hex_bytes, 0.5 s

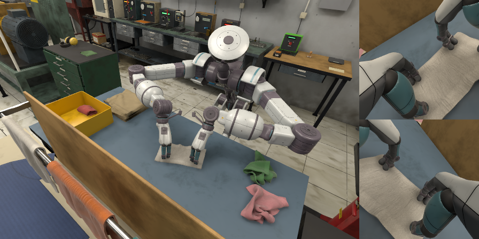R -35 797 745, 0 100 10, 6 10 -99, 57, tips 21 21 153, 30 99 154, 6 99 154. L 140 798 717, 3 100 7, 40 -8 91, 58, tips 22 -21 153, 30 -100 154, 6 -99 154. Base. Camera 825, 3 61 79, 100 -5 0

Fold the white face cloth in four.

7FA7CC8097D080A7FE6AD7FE7CE8008008268037F683480A7FB83580381E7F480068C8008308007FF7DE80D8007D2802800800800
